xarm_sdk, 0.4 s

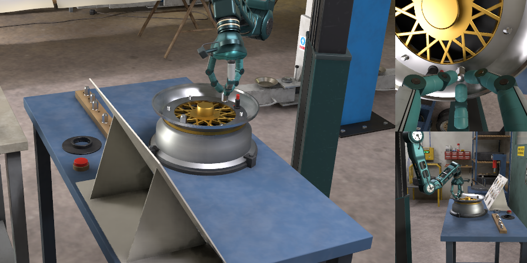R 205 353 144, 0 0 -100, 21 -98 0, 12, tips 0 -15 151, 12 7 151, -12 7 151. Base. Camera 264 2001 813, 1 -90 -44, -100 -3 4
arm.set_servo_cartesian([204.5, 352.7, 144.5, 179.7, 0.0, 11.9])
arm.set_gripper_position(69)
arm.move_thumb(0.0, -14.7, 150.9)
arm.move_index(12.5, 7.2, 150.9)
arm.move_middle(-12.0, 6.9, 151.4)
base.move(0.0, 0.0, 0.0)

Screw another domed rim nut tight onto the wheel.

arm.set_servo_cartesian([205.0, 353.4, 131.6, 179.8, 0.5, 52.9])
arm.set_gripper_position(0)
arm.move_thumb(0.0, -16.3, 152.3)
arm.move_index(15.0, 8.5, 152.9)
arm.move_middle(-13.0, 7.5, 152.7)
